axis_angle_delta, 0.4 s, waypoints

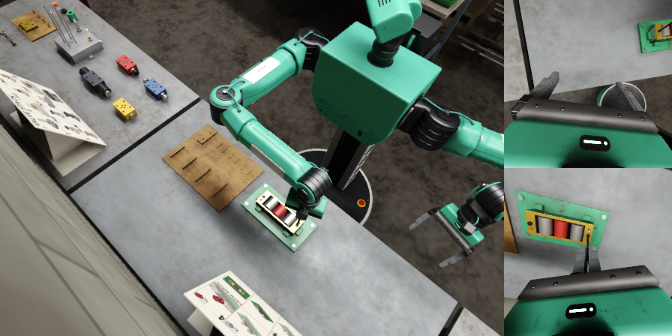R 516 117 129, 0 0 -100, -38 93 0, 4. L 359 439 196, 49 -15 -86, -31 -95 0, 110. Base. Camera 917 257 1084, -38 -33 -86, -69 72 2

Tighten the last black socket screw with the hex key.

right position: 0.0 0.0 -0.2; rotation: 0.00 0.00 1.00 34.1; gripper: 0.0
left position: 0.0 0.0 0.0
